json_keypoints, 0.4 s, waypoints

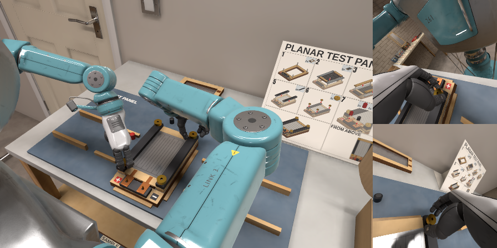R 573 -68 67, 0 0 -100, 76 -65 0, 33, tips 15 23 124, 24 70 125, 6 71 125. L 389 54 67, 0 -1 -100, 53 85 0, 13, tips 23 -34 123, 24 -64 125, 5 -61 124. Base. Camera 64 -313 614, 66 35 -67, 47 -88 0
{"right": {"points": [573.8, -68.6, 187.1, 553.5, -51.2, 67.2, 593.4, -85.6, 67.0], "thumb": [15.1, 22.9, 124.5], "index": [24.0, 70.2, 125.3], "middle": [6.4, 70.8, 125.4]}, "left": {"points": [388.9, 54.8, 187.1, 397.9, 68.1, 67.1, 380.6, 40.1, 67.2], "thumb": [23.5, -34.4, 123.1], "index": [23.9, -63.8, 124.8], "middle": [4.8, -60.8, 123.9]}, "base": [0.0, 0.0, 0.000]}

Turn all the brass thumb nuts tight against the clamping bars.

{"right": {"points": [571.2, -68.0, 187.2, 558.2, -56.9, 67.3, 583.6, -78.8, 67.2], "thumb": [15.4, 32.7, 123.5], "index": [24.0, 62.2, 125.3], "middle": [6.3, 62.2, 125.3]}, "left": {"points": [386.5, 55.5, 190.0, 391.8, 64.3, 70.0, 381.4, 46.0, 70.0], "thumb": [23.9, -34.0, 123.0], "index": [24.0, -64.1, 125.1], "middle": [4.4, -61.1, 123.9]}}
